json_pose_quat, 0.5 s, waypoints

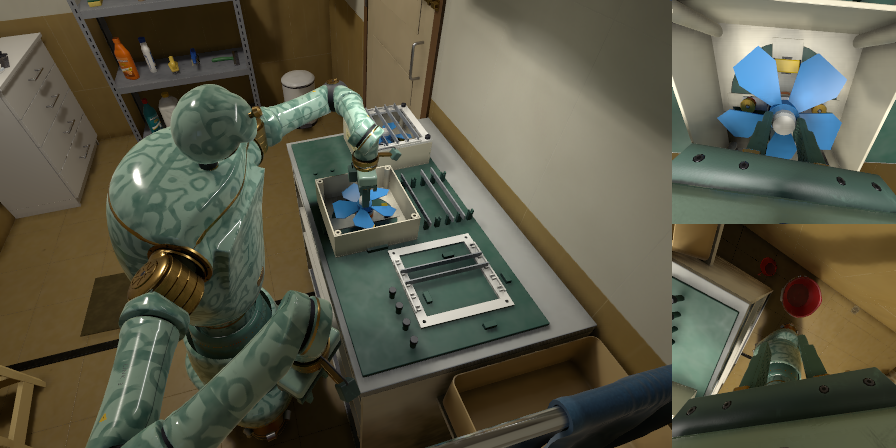R 390 -339 995, 0 0 -100, -41 -91 0, 38. L 429 217 917, 0 0 -100, 23 -97 0, 31. Base. Camera 487 -575 1659, -12 67 -73, 99 14 -4
{"right": {"position": [0.390, -0.339, 0.995], "rotation": [0.002, 0.978, -0.207, 0.002], "gripper": 0.038}, "left": {"position": [0.429, 0.217, 0.917], "rotation": [0.001, -0.993, -0.115, 0.000], "gripper": 0.031}, "base": [0.000, 0.000, 0.000]}

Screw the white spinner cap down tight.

{"right": {"position": [0.390, -0.340, 0.995]}, "left": {"position": [0.429, 0.216, 0.917], "rotation": [0.001, -0.899, 0.437, 0.001], "gripper": 0.027}}
